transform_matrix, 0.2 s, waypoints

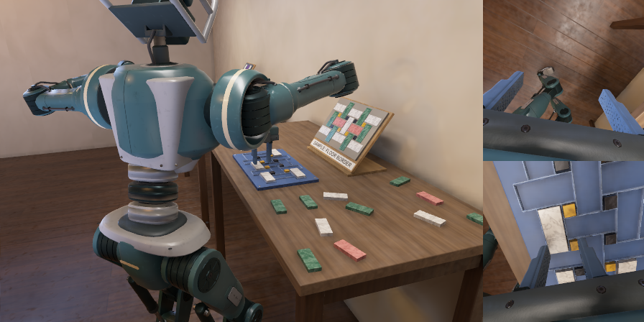R 409 -76 47, 0 0 -100, 73 -68 0, 41. L 293 412 151, 0 0 -100, 86 -50 0, 110. Base. Camera -614 -585 485, 81 47 -36, 49 -87 -3
right matrix: 0.679 0.734 0.000 0.409 0.734 -0.679 0.001 -0.076 0.001 0.000 -1.000 0.047; gripper: 0.041
left matrix: 0.503 0.864 0.001 0.293 0.864 -0.503 0.004 0.412 0.004 -0.001 -1.000 0.151; gripper: 0.110
base: 0.000 0.000 0.000

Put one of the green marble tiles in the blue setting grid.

right matrix: 0.626 0.780 0.000 0.394 0.780 -0.626 0.001 -0.125 0.001 0.000 -1.000 0.052
left matrix: 0.503 0.864 0.001 0.293 0.864 -0.503 0.004 0.411 0.004 -0.001 -1.000 0.151
